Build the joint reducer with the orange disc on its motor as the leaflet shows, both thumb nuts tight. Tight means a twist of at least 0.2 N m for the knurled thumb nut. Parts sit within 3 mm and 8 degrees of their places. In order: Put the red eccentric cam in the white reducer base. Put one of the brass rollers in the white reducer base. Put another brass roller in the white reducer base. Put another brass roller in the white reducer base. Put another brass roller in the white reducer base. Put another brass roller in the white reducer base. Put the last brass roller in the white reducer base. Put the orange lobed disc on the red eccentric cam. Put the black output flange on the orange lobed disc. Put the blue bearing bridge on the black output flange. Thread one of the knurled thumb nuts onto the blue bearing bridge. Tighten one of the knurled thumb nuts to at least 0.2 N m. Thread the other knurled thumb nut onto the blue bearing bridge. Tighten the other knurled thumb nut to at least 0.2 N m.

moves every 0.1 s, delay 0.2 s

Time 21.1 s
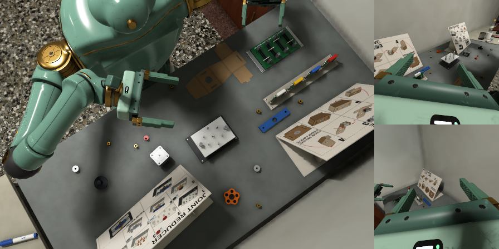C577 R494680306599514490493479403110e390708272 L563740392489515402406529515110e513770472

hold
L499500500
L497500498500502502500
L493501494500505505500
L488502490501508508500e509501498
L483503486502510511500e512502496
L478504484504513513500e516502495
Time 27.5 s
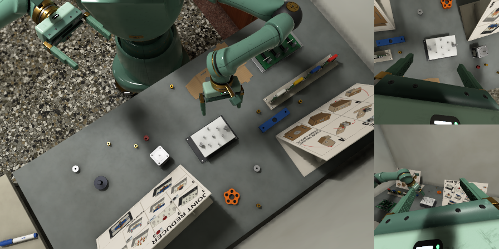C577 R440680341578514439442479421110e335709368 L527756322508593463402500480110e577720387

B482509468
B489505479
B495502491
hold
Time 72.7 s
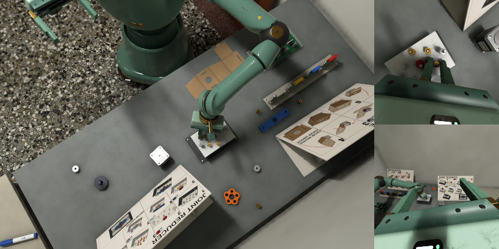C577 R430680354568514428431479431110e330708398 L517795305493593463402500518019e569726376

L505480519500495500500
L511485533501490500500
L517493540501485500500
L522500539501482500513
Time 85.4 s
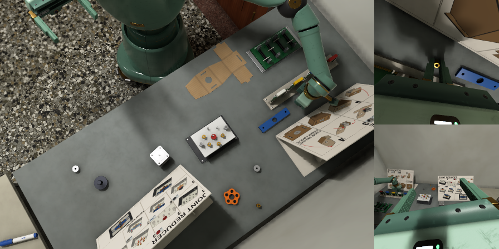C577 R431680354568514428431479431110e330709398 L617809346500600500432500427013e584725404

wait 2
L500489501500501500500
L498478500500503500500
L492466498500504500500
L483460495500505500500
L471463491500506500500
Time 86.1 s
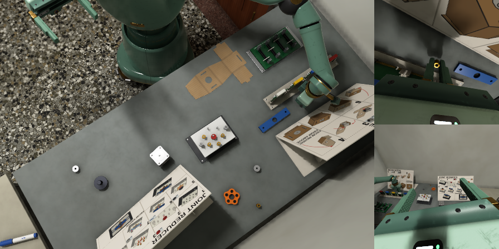C577 R431680354568514428431479431110e330709397 L616803346500600500430500429013e585723406

L460470488501506500500
L453478485501506501500
L451483484500506501500
L450486484500506501500
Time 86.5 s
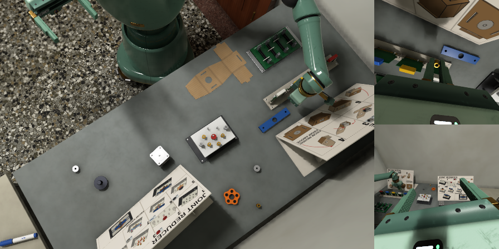C577 R431680354568514428431479431110e330709398 L602788341501600500424501435013e586721411

L449487484500506500500
L449488484501506500500
L449488484501506501500
L449489484500506501500
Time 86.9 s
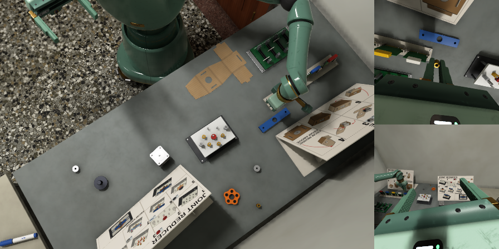C577 R431680354568514428431479431110e330708397 L581783334501600500419501442013e585721407

L449490484500506500500
L449491484500506500500e488499471
L449492484500506500500
L450492484500507500500
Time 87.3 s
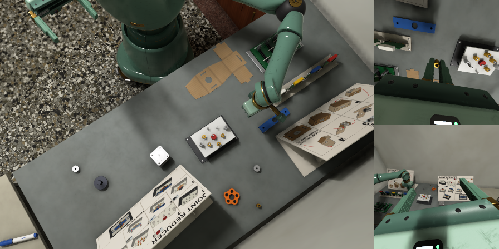C577 R431680354567514428431479431110e330708397 L559778327501600500414501450013e582722397

L450493484500507501500
L449496484500506501500
L451501485500506500500
L460514487499505500500
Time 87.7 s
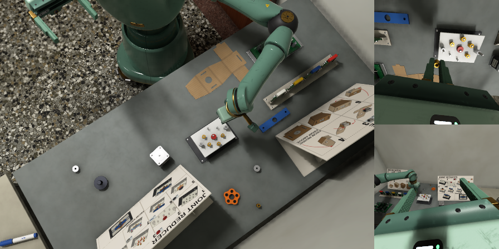C577 R431680354567514428431479431110e330708398 L537775319500600500409500458013e575722383

L471526491499505501500
L484527496500504501500
L494521498
L500512500499501500500
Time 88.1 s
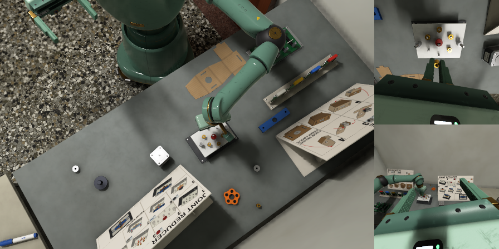C577 R430680354568514428431479431110e330708398 L521783314500600501406501466013e566725372

L501506501
L501503501
hold
hold
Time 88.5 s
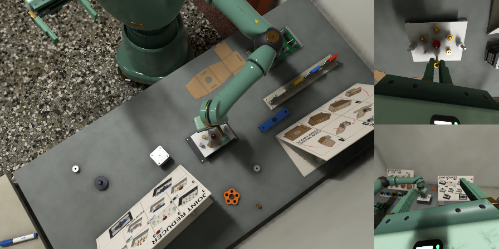C577 R431680354568514428431479431110e330708398 L521788314500600500406500467013e565728371

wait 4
L500501500
L499502500
L499503500
L499504500
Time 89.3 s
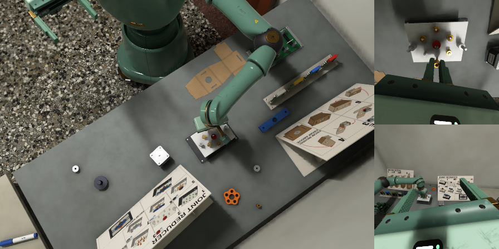C577 R430680354568514428431479431110e330708398 L521789314500600500406500467013e564728371

L500505500
L500504500
L500504500
L500505501
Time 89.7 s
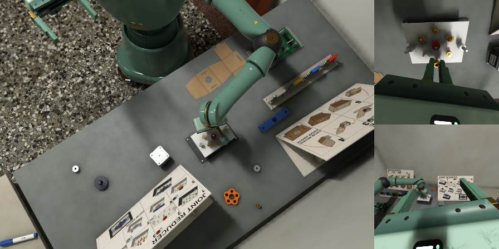C577 R430680354568514428431479431110e330708398 L521791313500600500406500467013e564729371

L500507501
L500509501
L500511501
L500500500500500500500
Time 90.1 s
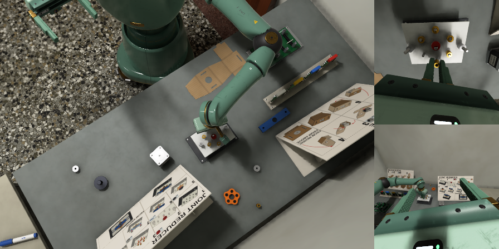C577 R430680355568514428431479431110e330708398 L521791313500600499406500467013e564729371

L500497500500500500500
hold
L500499501
hold
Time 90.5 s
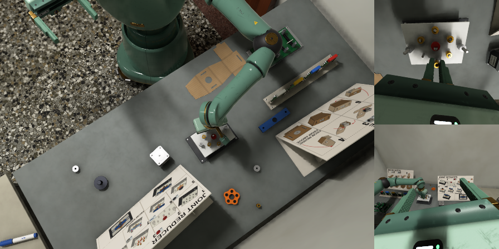C577 R430680354568514428431479431110e330708398 L521791313500600500406500467013e564729371

hold
L500498501494500497500
L501497502489500494500
L501497502492500495500
hold
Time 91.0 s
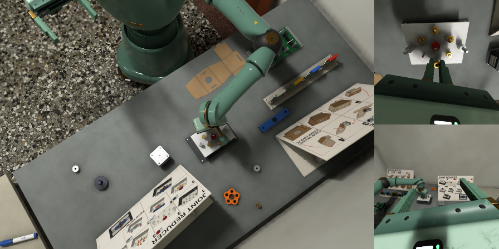C577 R431680354568514428431479431110e330708398 L521791313502600496406501467013e565729371

hold
hold
hold
hold
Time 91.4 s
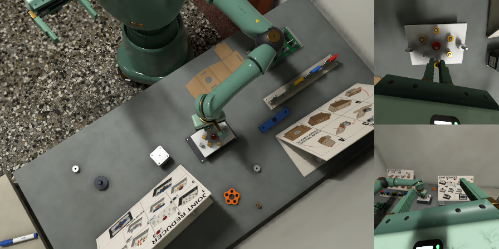C577 R430680354568514428431479431110e330708398 L521791313506599490406503467013e566729372

L499500500499500500500
hold
L500501500
hold
L500502501
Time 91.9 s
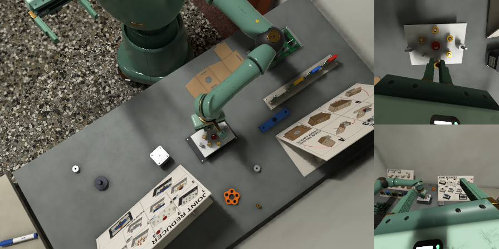C577 R430680354568514428431479431110e330708398 L521791313506599489406502467013e566729372

L500503501
L500503501
L500504500
L500504500
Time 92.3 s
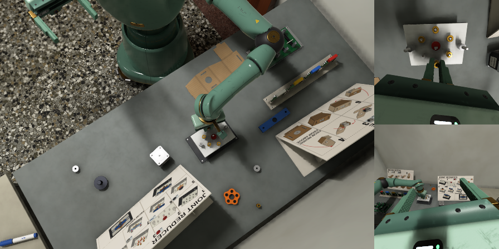C577 R430680354568514428431479431110e330708398 L521792313506599489406502466013e566730372

L500504500
L500505500
L500505500
L500504500
